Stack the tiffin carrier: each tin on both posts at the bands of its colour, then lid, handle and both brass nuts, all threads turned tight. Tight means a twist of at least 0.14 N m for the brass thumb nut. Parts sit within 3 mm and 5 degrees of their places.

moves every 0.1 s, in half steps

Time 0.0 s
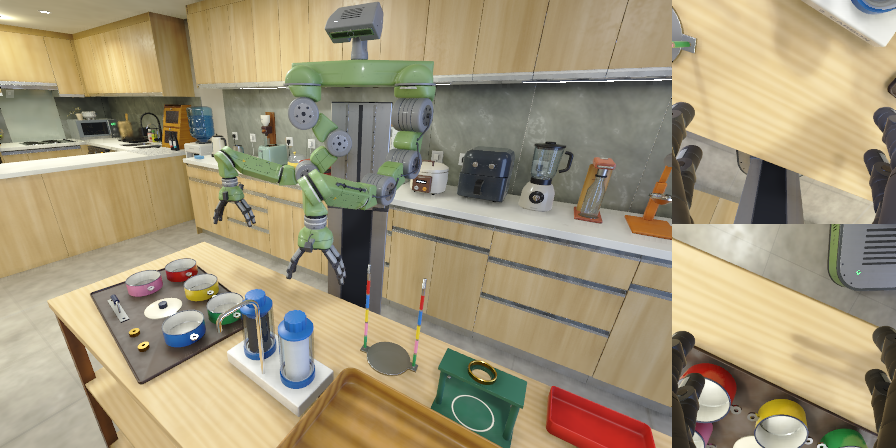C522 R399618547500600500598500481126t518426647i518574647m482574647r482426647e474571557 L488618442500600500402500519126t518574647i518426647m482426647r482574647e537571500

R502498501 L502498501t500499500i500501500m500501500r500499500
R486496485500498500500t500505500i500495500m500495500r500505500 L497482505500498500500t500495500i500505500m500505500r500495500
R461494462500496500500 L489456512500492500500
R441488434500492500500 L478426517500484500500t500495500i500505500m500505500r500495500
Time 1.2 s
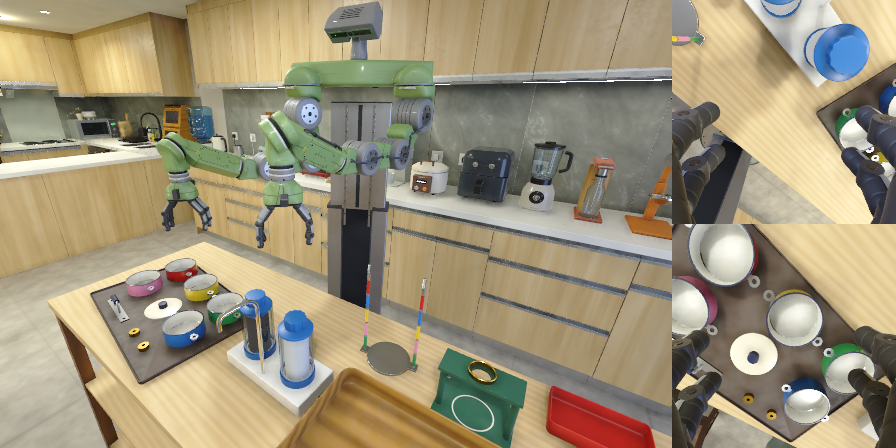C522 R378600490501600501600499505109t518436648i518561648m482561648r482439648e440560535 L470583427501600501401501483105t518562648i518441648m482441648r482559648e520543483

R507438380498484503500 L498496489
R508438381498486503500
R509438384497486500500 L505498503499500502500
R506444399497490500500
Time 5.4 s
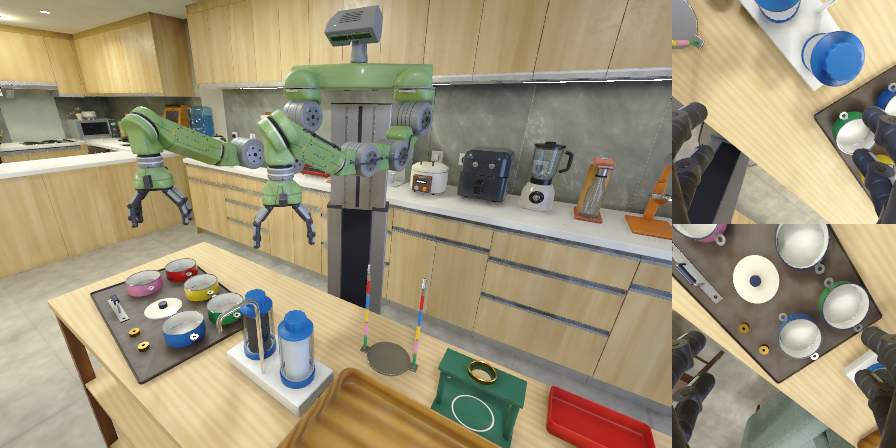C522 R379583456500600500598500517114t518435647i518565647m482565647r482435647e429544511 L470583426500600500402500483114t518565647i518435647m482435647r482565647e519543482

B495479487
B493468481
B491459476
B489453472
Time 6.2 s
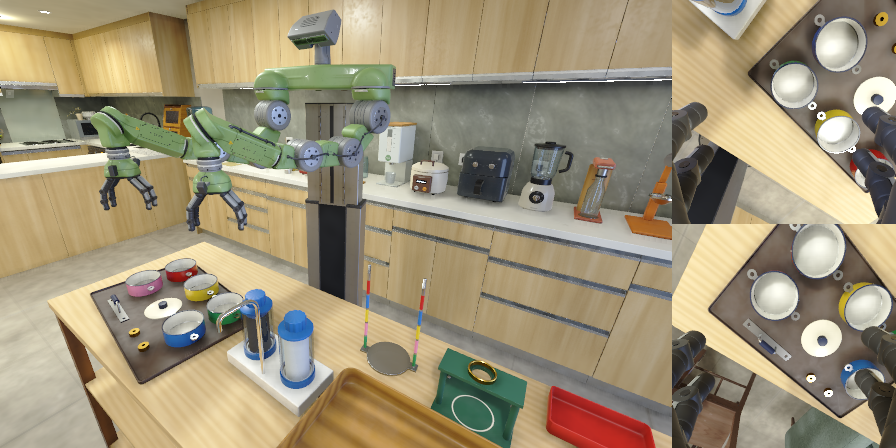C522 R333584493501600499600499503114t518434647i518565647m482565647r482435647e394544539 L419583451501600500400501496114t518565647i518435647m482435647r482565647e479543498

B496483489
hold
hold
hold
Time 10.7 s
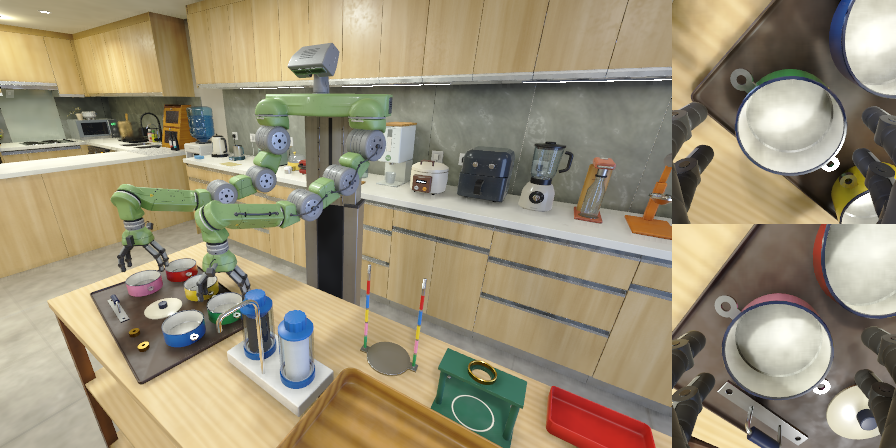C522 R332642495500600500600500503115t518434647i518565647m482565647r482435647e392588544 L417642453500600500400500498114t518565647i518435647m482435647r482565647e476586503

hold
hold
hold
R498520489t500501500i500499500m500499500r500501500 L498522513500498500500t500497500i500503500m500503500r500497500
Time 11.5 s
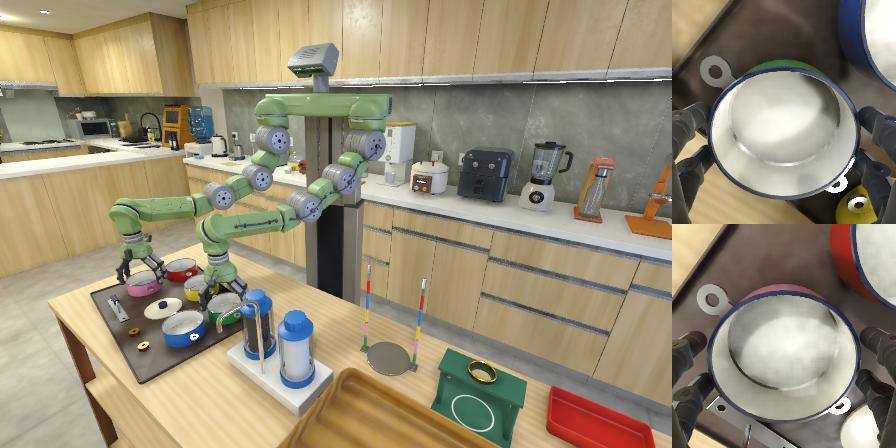C522 R331654492501600500600499503113t518435647i518564647m482564647r482436647e390590542 L415654456501600500400501497109t518563647i518438647m482438647r482562647e476588505

hold
R503496502
hold
Rt500502500i500497500m500497500r500503500 Lt500495500i500503500m500503500r500497500
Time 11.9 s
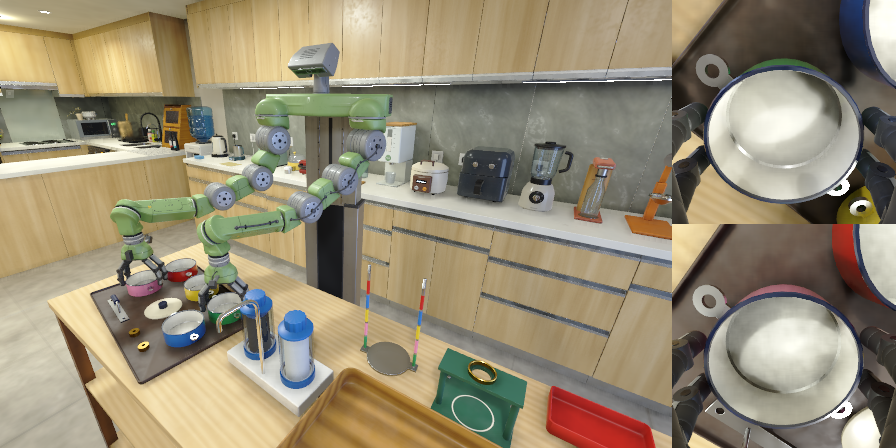C522 R331654492500600500600500503112t518436647i518564647m482564647r482436647e390590542 L415654456500600500400500497112t518564646i518436646m482436646r482564646e476588505

Rt500508500i500492500m500492500r500508500 L503500500t500490500i500509500m500509500r500491500
R502500501t500511500i500488500m500488500r500512500 L503502500t500493501i500502501m500502501r500498501
Rt500510500i500495500m500495500r500505500 Lt500495501i500507501m500507501r500493501
Rt500501501i500497501m500497501r500503501 Lt500491502i500515502m500515502r500486502
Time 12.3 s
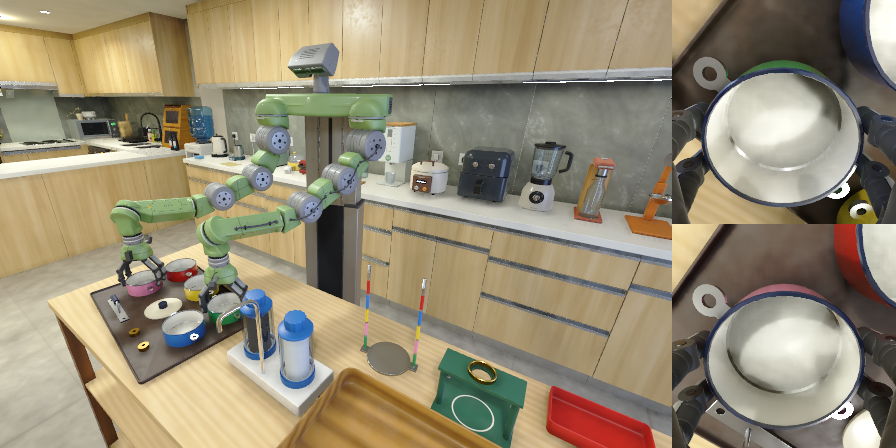C522 R330655492500600500600500503099t518443647i518559646m482558646r482442646e390590542 L415655456500600500400500497100t518557647i518441647m482441647r482558647e476588505

Rt500503502i500488502m500488502r500512502 Lt500486501i500523501m500524501r500477501
Rt500509501i500478501m500478501r500521501 Lm500522501r500479501
Rt500512501i500476501m500476501r500524501 L503498502m500521501
R502496501i500478500m500478500 L503494502
R503480502t500512501r500524500 L503480502
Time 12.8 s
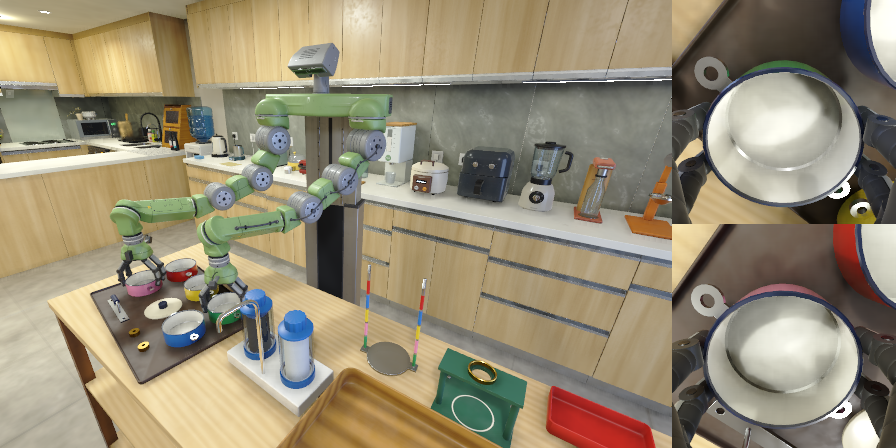C522 R331654492501600500600499503098t519442647i518556647m482556647r482442647e390590542 L416654456500600500400500497098t519556647i518443647m482443647r482557647e476588505

R503456502 L503456502
R503426500499502502500 L503424502
R510402497 L504394501
R527388482502504501500 L506374499500498500500
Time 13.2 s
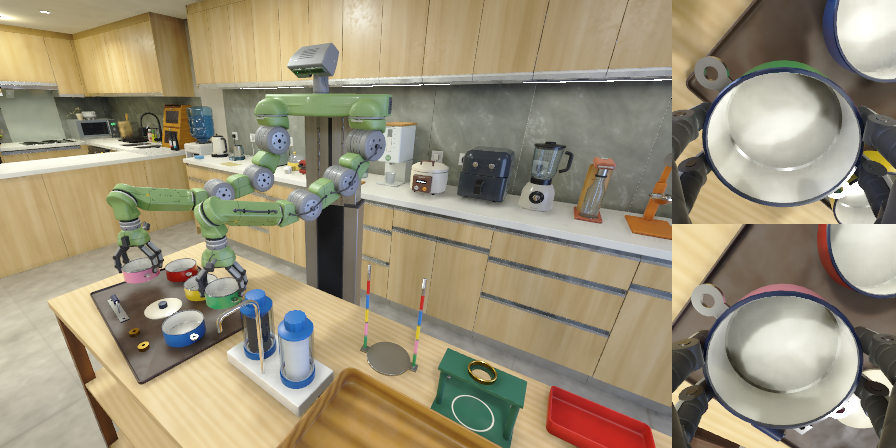C522 R331638491500600499600500502098t519442647i518556647m482556647r482442647e390586542 L416637456500600500400500497097t519556647i518443647m482443647r482557647e476586505

R547384465502508501500 L507366493500496500500
R563388449501512498500 L512362484500494500500
R573394442501514498500 L517362476
R576396438500514500500 L524366466501494498500
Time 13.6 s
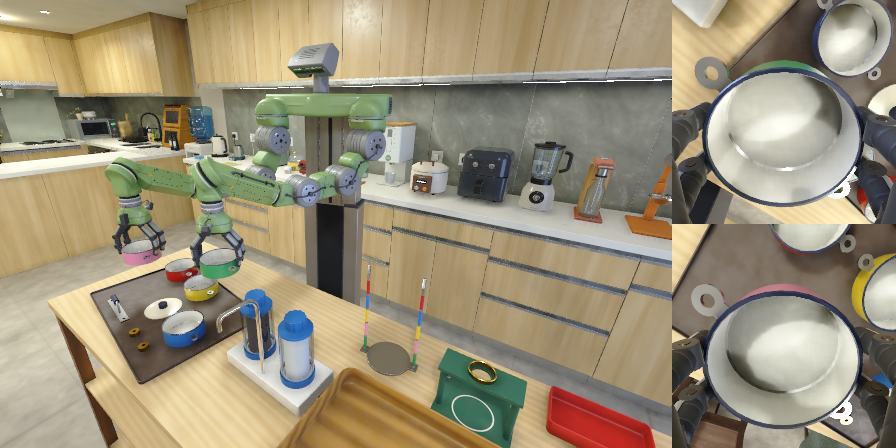C522 R344616480500600500600500493098t519442647i518556647m482556647r482442647e394576536 L418609452500600499400500493097t519556647i518443647m482443647r482557647e474573501

R578396438500514500500 L531370456501494498500
R580398436501514498500 L545380446500494500500
R581400437501514498500 L558390438500494500500
R580402439500512500500 L574408430500494500500
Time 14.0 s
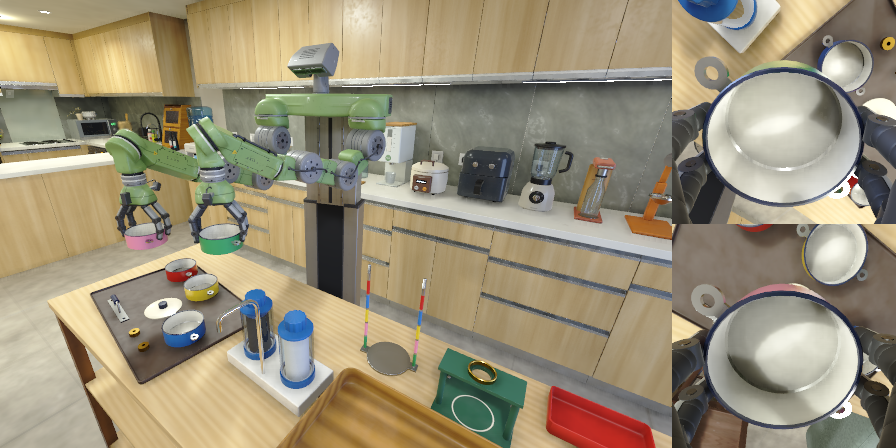C522 R360595466500600500598500483098t519442647i518556647m482556647r482442647e400561528 L427585439500600500401500489097t519556647i518443647m482443647r482557647e477551494

R575408443500510500500 L587424427500494500500
R560424454498508499500 L601444427500492500500
R542446468498506499500 L610458431500492500500
R523470485 L619474440500494500500e561470470
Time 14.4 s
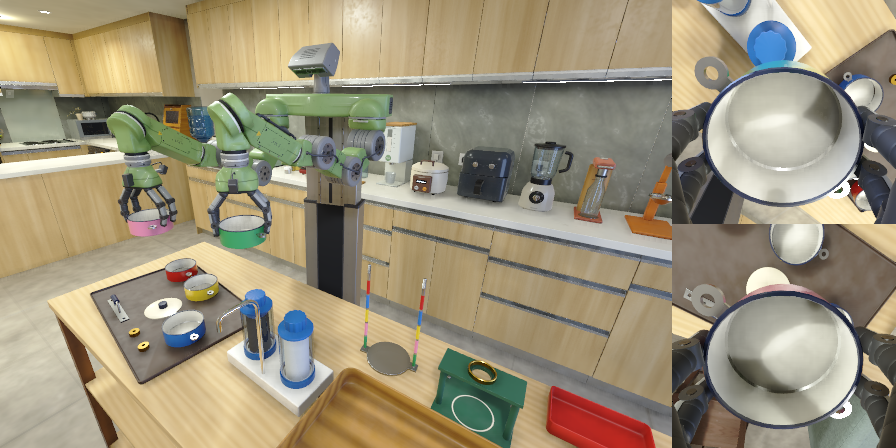C522 R371581457500600500597500478098t519442647i518556647m482556647r482443647e405547521 L448575423500600500401500483097t519556647i518443647m482443647r482557647e487539485

L625486449498494499500e565482475
Re498496496 L629496457498492499500e566502480
L631504463500492500500e566514480
L635508473500494500500
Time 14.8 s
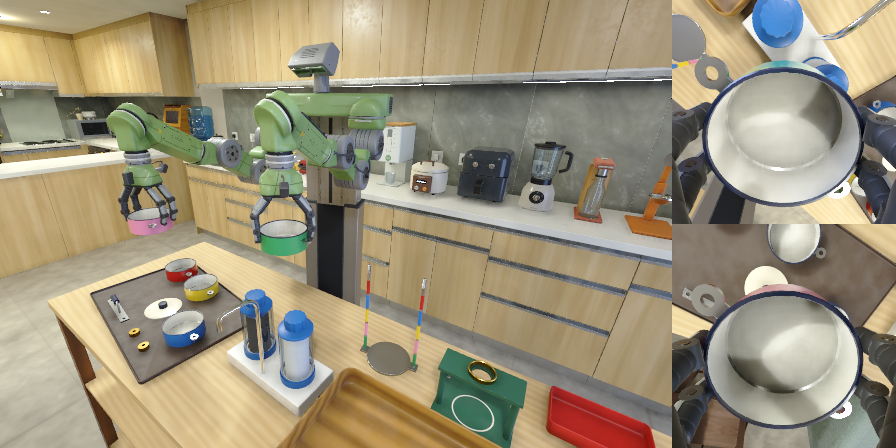C522 R371581457500600500597500477098t519442647i518556647m482556647r482442647e406545521 L476575414499600500402499478097t519556647i518443647m482443647r482557647e502538482

L635512478501494498500
L635514486500494497500
L635518493498494499500
Re499500494 L635520500500494500500e565526502
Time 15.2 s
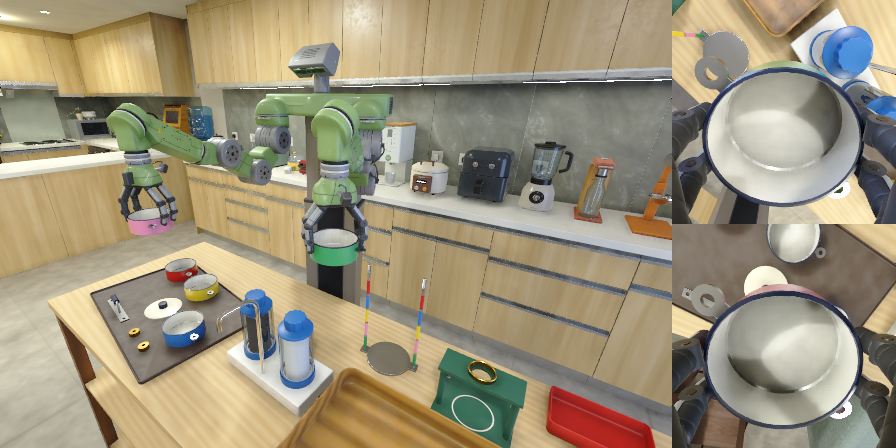C522 R372581456500600500597500478098t519442647i518556647m482556647r482442647e405545521 L504578410499600500403499474097t519556647i518443647m482443647r482557647e516541482

L634518504501494498500
L630518507
L621518510500496500500
L597516512500496500500
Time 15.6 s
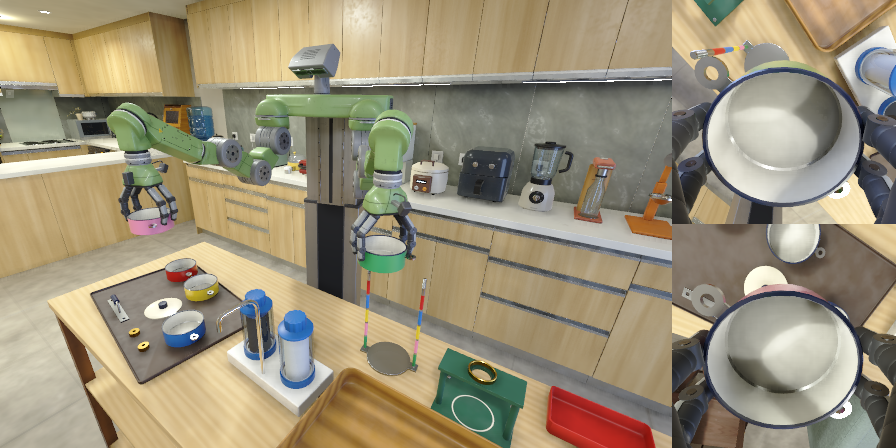C522 R372581456500600500597500478098t519442647i518556647m482556647r482442647e405545521 L531583411499600500404499471097t519556647i518443647m482443647r482557647e530545484

L571510511
L536504508
L511500505
hold
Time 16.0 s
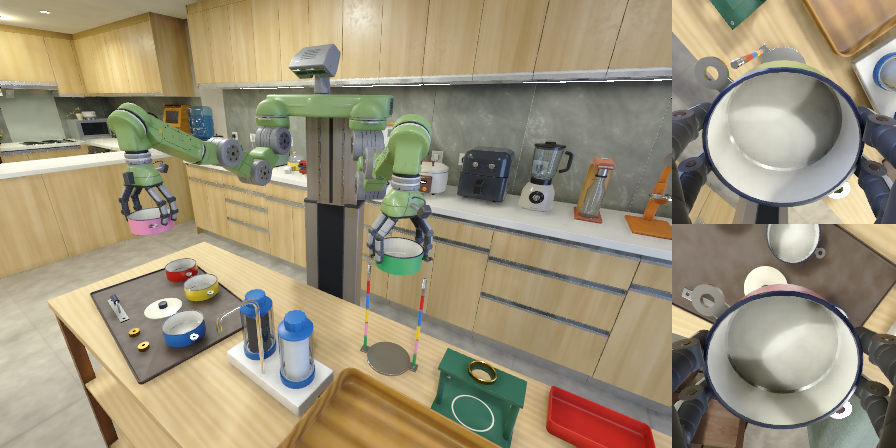C522 R372581457500600500597500478098t519442647i518556647m482556647r482442647e405545521 L538584412500600500404500470097t519556647i518443647m482443647r482557647e534547485

hold
hold
hold
R501498506 L498498506
R500498507
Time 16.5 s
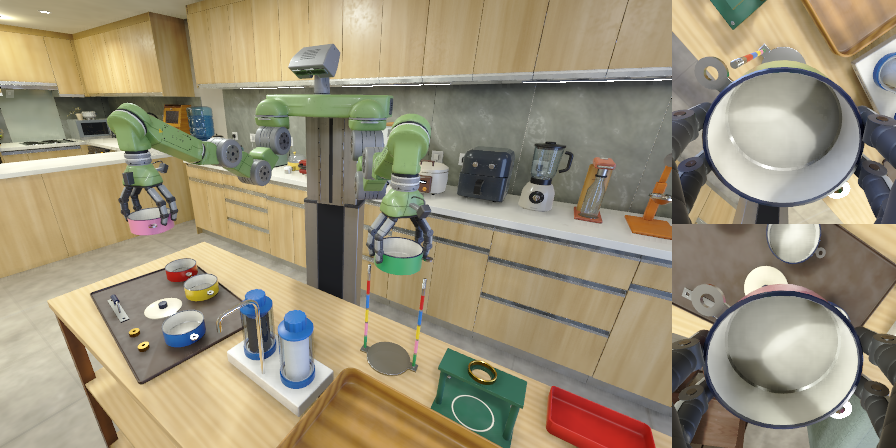C522 R372581457500600500597500478098t519442647i518556647m482556647r482442647e406545521 L538584412500600500404500470097t519556647i518443647m482443647r482557647e534547485

hold
L498496503
hold
hold
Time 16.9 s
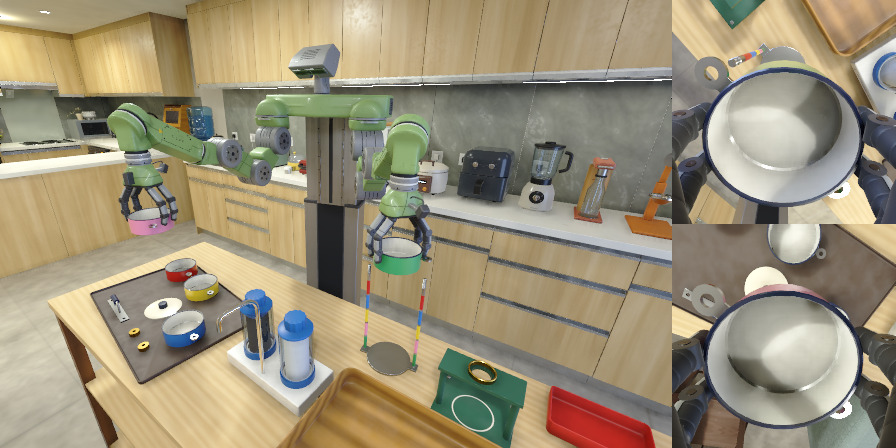C522 R372581457500600500597500478098t519442647i518556647m482556647r482442647e405546521 L538584412500600500404500470097t519556647i518443647m482443647r482557647e534547486

L501520506
L503544507
L501554506500502500500
L500546503
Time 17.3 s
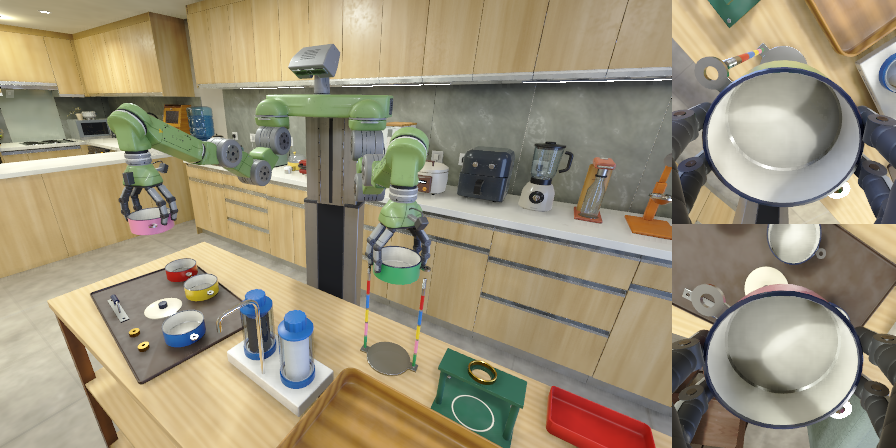C522 R372581457500600500597500478098t519442647i518556647m482556647r482442647e405545521 L538592412500600500404500471097t519556647i518443647m482443647r482557647e534553486

L500536503
L501528506
L499514504
hold
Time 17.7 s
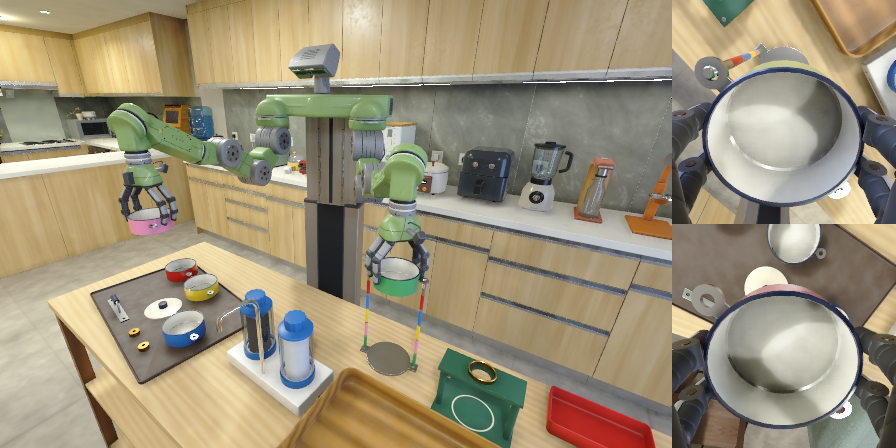C522 R372581457500600500597500478098t519442647i518556647m482556647r482442647e405545521 L538598412500600500404500471097t519556647i518443647m482443647r482557647e534559487

hold
hold
L500526503
L500560503
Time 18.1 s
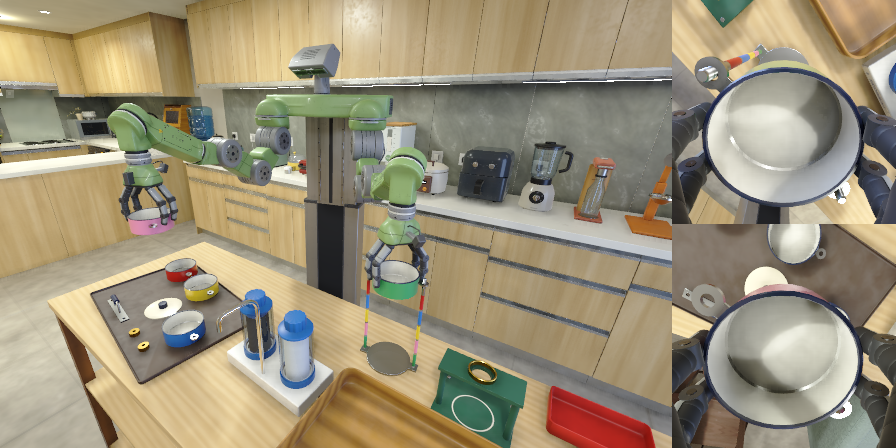C522 R372581457500600500597500478098t519442647i518556647m482556647r482442647e405546521 L538602412500600500404500471097t519556647i518443647m482443647r482557647e534560487

L499588504
L500598503
L500606503
L501606506
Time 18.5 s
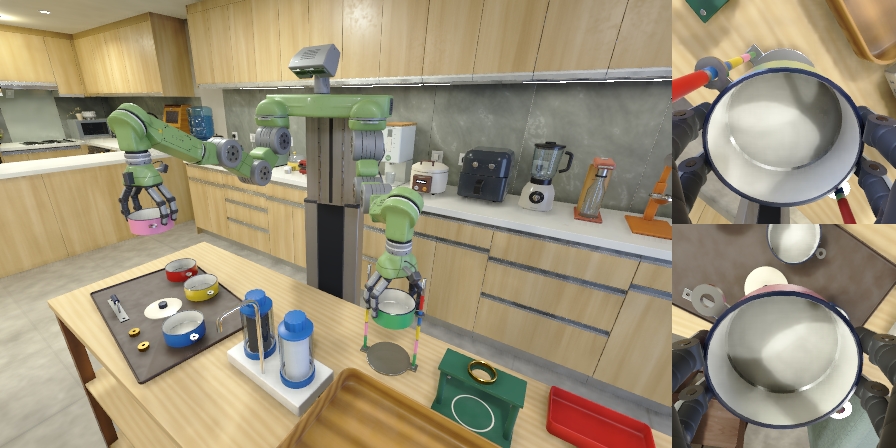C522 R372581457500600500597500478098t519442647i518556647m482556647r482442647e405545521 L538624412500600501404500471097t519556647i518443647m482443647r482557647e534575488

L499606504
L499604504
L500600503
L500588503
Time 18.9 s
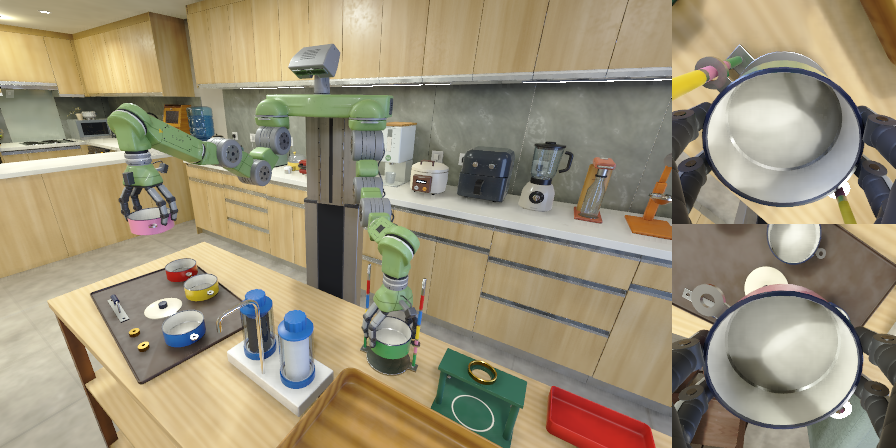C522 R372581457500600500597500478098t519442647i518556647m482556647r482442647e405546521 L538646412500600501404500471097t519556647i518443647m482443647r482557647e534587489

L500564503
L500540503
L500518503
hold
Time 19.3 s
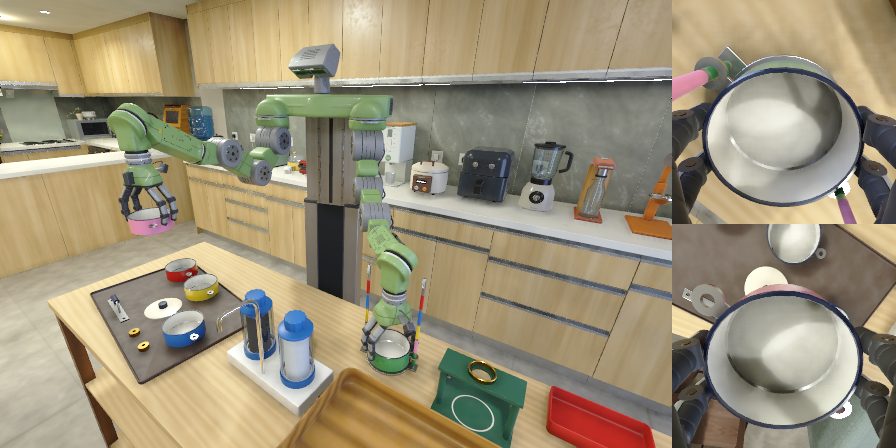C522 R372581457500600500597500478098t519442647i518556647m482556647r482442647e405546521 L538654412500600500404500471097t519556647i518443647m482443647r482557647e534592490

hold
L500500503t500491500i500516501m500516501r500484501
Lt500497501i500505501m500505501r500495501
Rt499512501i501479501m501479501r501525501 Lt500501500i500499500m500499500r500501500
R506498502 L500498503t500501500i500499500m500499500r500501500
R529498494 L500484503t500501500i500498500m500498500r500502500
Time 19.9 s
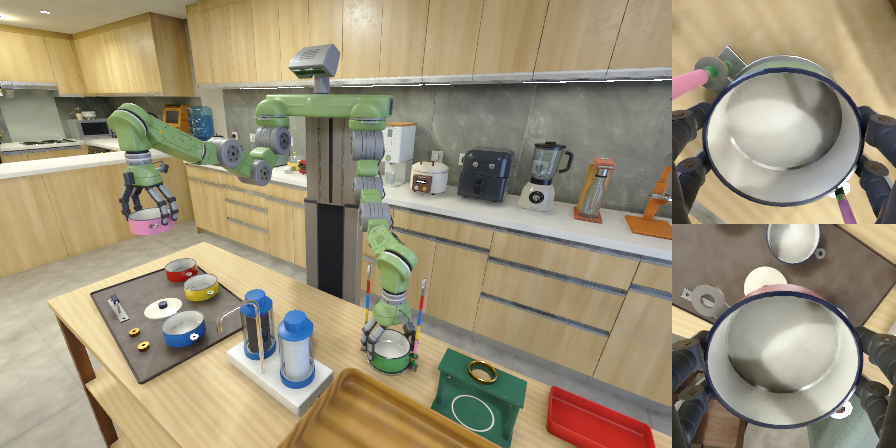C522 R372581457500600500597500477098t518442647i518556647m482556647r482443647e406546521 L538654412500600500404500471101t519558647i518441647m482441647r482559647e534592490

R559498486 L500462503t500502500i500498500m500498500r500502500
R588496476 L500434503t500507500i500494500m500494500r500506500
R607498470 L500414503i500494500m500494500
R615498469 L500390503i500496500m500496500
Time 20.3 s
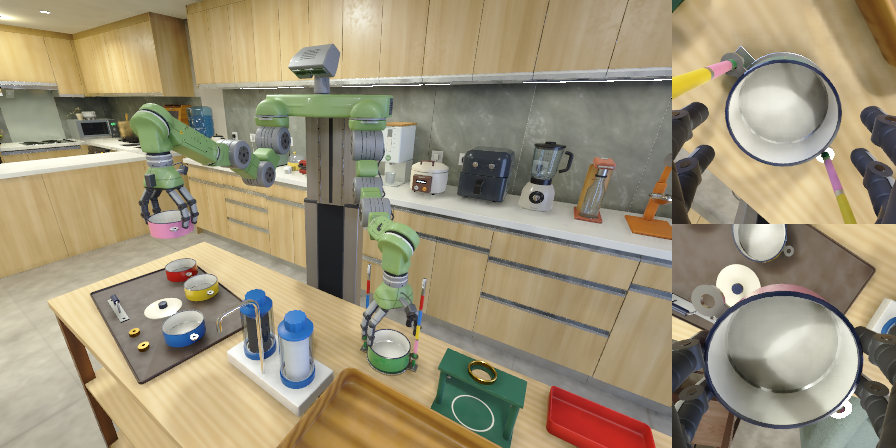C522 R392581450500600500597500477098t518442647i518556647m482556647r482443647e414546519 L538639412500600499404500471114t519565647i518435647m482435647r482564647e534587490

R616498467 L500374503r500502499
R611498468 L500366503
R601498471 L499364502
R581498479 L499362502
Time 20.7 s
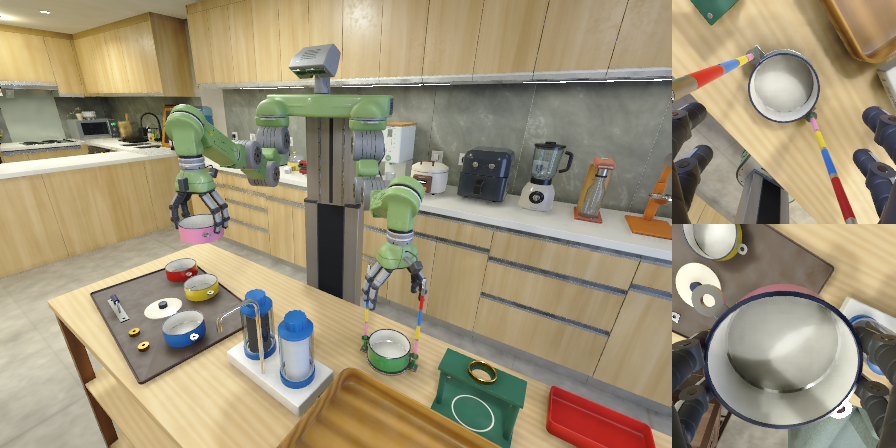C522 R415581443499600500597501478098t518442647i518556647m482556647r482443647e425546515 L538612412500600499404500471115t519566647i518435647m482435647r482565647e534572488

R556496486 L499362502
R528498495 L499366502
L502376497
L508412481
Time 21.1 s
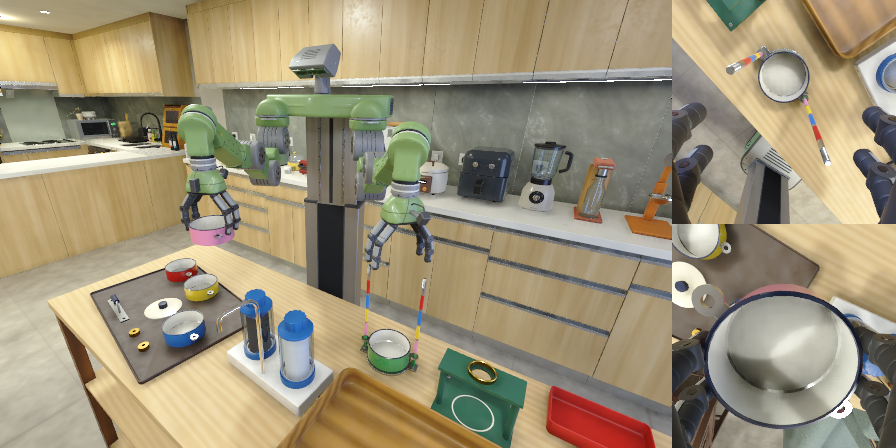C522 R420581442500600500597500477098t518442647i518556647m482556647r482443647e429546514 L539585411500600500404500471115t519566647i518435647m482435647r482565647e534550485

L515448469
R500498503 L512478476
L506492492
hold
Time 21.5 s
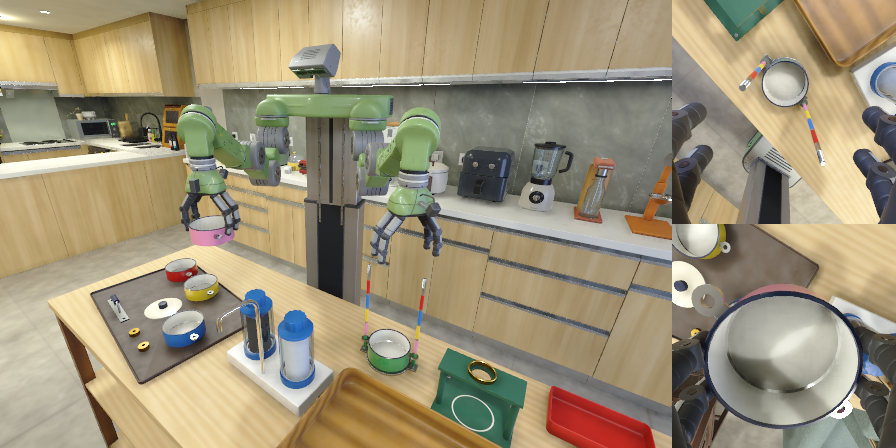C522 R420581441500600500597500478098t518442647i518556647m482556647r482443647e429546514 L541581406500600500404500471115t519566647i518435647m482435647r482565647e535543480

hold
hold
hold
R495498504
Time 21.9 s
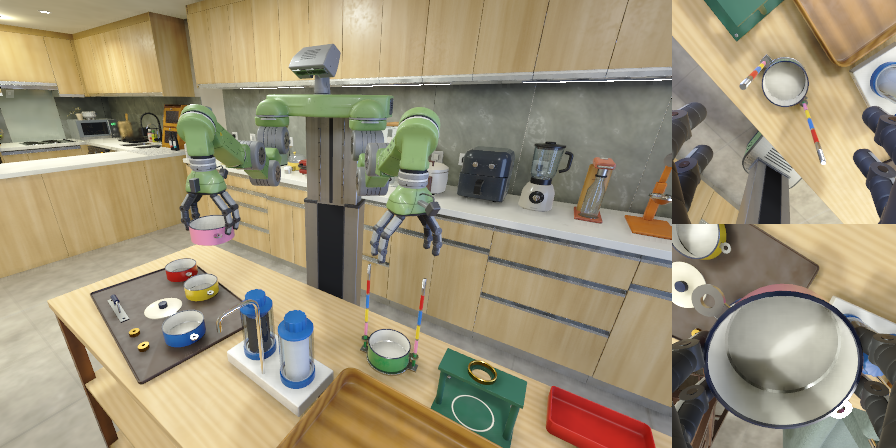C522 R420581442500600500597500478098t518442647i518556647m482556647r482443647e429546514 L541581407500600500404500471115t519566647i518435647m482435647r482565647e535543480

L496500502
hold
hold
hold
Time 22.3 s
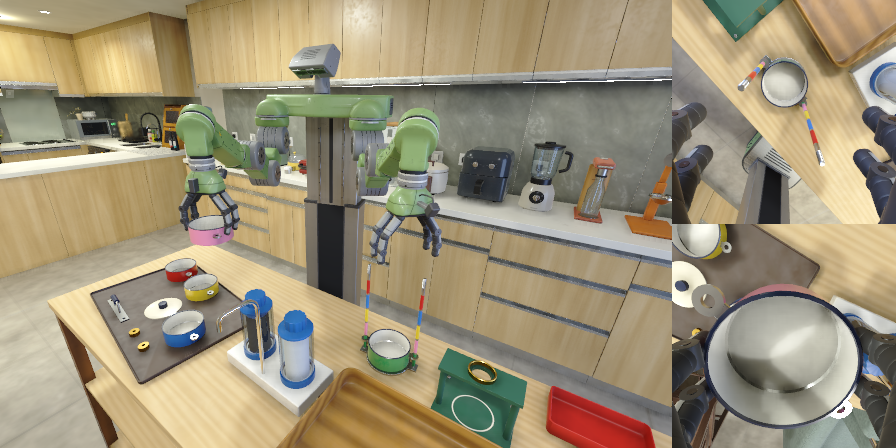C522 R420581441500600500597500478098t518442647i518556647m482556647r482443647e429546514 L540581406500600500404500471115t519566647i518435647m482435647r482565647e535543480

B500502503
B502507513
B504516528
B505524544
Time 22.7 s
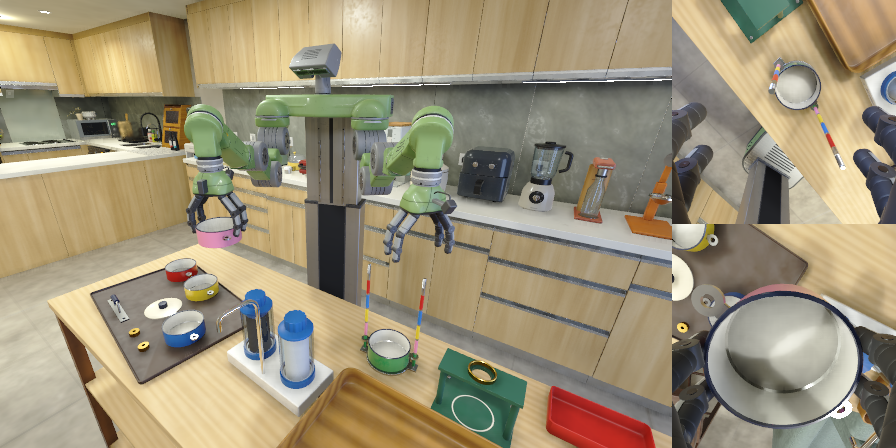C522 R429581436501600500599499483098t518442647i518556647m482556647r482443647e434546509 L552580408501600500406501466115t519566647i518435647m482435647r482565647e542543480

B506532556
B507537565
R508496503 L509500504 B507540571
B507542574
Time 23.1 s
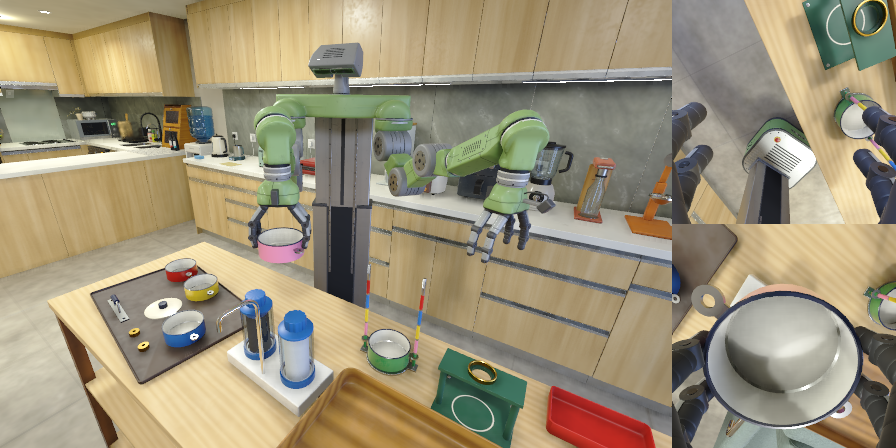C522 R476581418500600500600500503098t518442647i518556647m482556647r482443647e462546493 L602582415500600500414500448115t519566647i518435647m482435647r482565647e573543484

B507541573
B507538568
B506534562
B505529551
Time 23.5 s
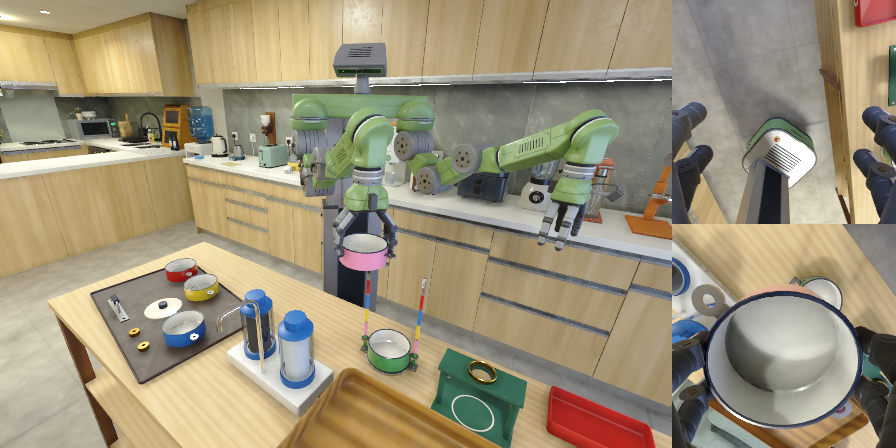C522 R523581412500600500598500522098t518442647i518556647m482556647r482443647e496546482 L647581433500600500426500432115t519566647i518435647m482435647r482565647e607543495

B504522539
B503513524
hold
hold
